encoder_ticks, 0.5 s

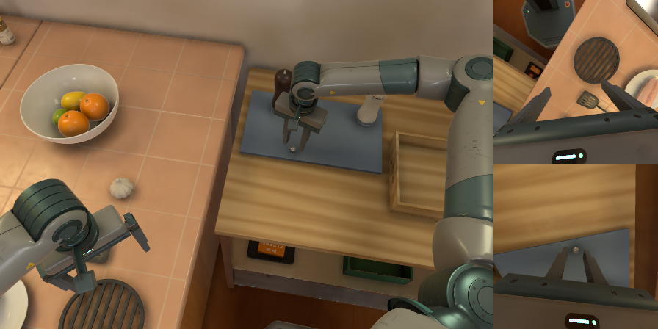R joints 98 55 -109 103 -88 77 -69, 589 -354 62, -1 0 -100, 90 44 -1, 38. L joints 105 45 -84 122 -72 98 -101, 482 200 258, 0 0 -100, 0 100 0, 128. Torso joints 679. Base. Camera 183 100 988, 40 -28 -87, -56 -83 1
3160,2672,807,3221,1044,2921,1264,38,3244,2562,1088,3440,1226,3161,898,128,679,0,0,2048

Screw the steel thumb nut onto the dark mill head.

3132,2670,803,3211,1022,2893,1262,38,3244,2562,1088,3440,1226,3161,898,128,679,0,0,2048
